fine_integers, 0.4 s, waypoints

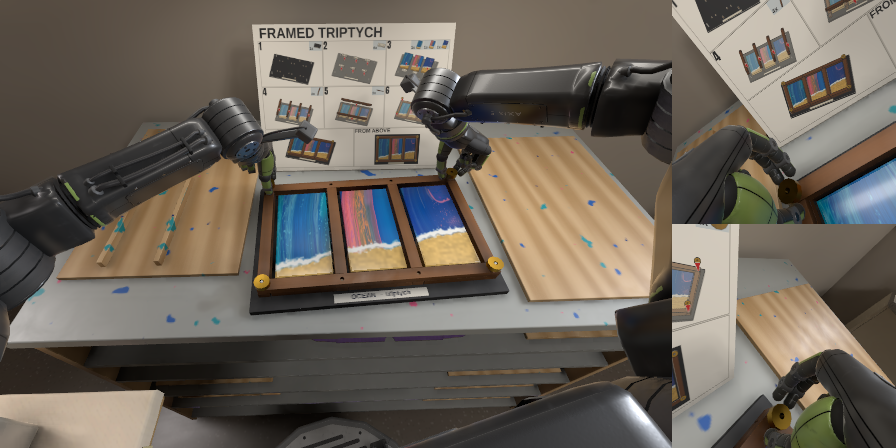R 530 -399 53, 0 0 -100, 13 -99 0, 27, tips 15 26 124, 23 68 126, 6 68 125, -9 40 62, -22 39 57. L 598 -16 55, 0 0 -100, -99 14 0, 27, tips 16 -26 124, 24 -68 125, 6 -68 125, -10 -40 62, -22 -40 56. Base. Head -16 50. Camera 98 -22 494, 62 -17 -77, -27 -96 0
53044,-39904,5322,31319,2047,-47,2734,1453,2566,12411,2349,6830,12558,629,6770,12542,-941,3969,6157,-2160,3902,5678,59827,-1579,5452,-20619,23693,-83,2658,1583,-2631,12423,2374,-6805,12529,632,-6774,12493,-972,-4004,6180,-2184,-3997,5646,0,0,0,-2715,8714

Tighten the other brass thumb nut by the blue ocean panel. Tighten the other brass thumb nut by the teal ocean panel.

52896,-39884,5284,28434,13453,-60,1670,1541,3166,12353,2349,6249,12508,629,6275,12483,-1000,4074,6498,-2151,3910,5903,59865,-1738,5449,-27896,14298,-102,1622,1546,-3267,12324,2374,-6319,12479,632,-6415,12443,-972,-4049,6493,-2075,-3935,5878,-3,-1,0,-2696,8714
